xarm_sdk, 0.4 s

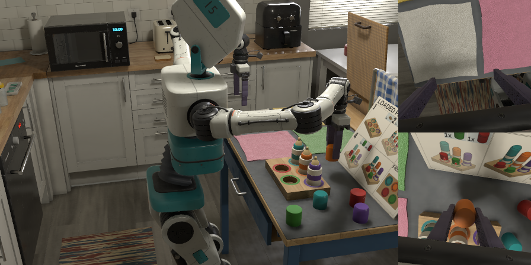R 531 -156 966, 1 0 -100, 1 -100 0, 44. L 310 349 1020, 0 0 -100, 0 -100 0, 128. Base. Camera -201 -1597 1776, 14 90 -42, 98 -17 -3
right.set_servo_cartesian([531.5, -155.9, 966.1, 180.0, -0.3, 0.4])
right.set_gripper_position(293)
left.set_servo_cartesian([309.8, 349.1, 1019.9, 180.0, 0.0, 0.0])
left.set_gripper_position(850)
base.move(0.0, 0.0, 0.0)

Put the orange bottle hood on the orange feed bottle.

right.set_servo_cartesian([508.7, -156.0, 1019.0, 179.9, 0.0, 0.4])
right.set_gripper_position(256)
base.move(-0.1, 0.0, 0.0)
